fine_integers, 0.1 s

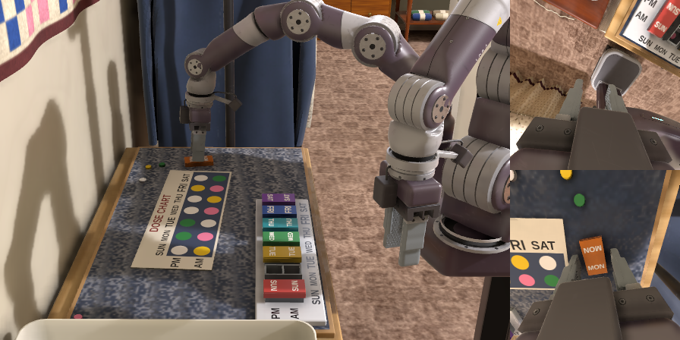R 566 -353 824, 8 1 -100, 14 -99 0, 51. L 213 316 963, 1 0 -100, 25 -97 0, 40. Base. Camera 430 1117 1466, 0 -90 -43, -100 0 0
56560,-35277,82353,-31227,-2241,-1216,5118,21302,31573,96328,-31159,-3936,-85,4023,0,0,0

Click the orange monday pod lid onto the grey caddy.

56505,-35232,82302,-31266,-2237,-1215,5118,21300,31577,96321,-31164,-3936,-82,4023,1,9,2
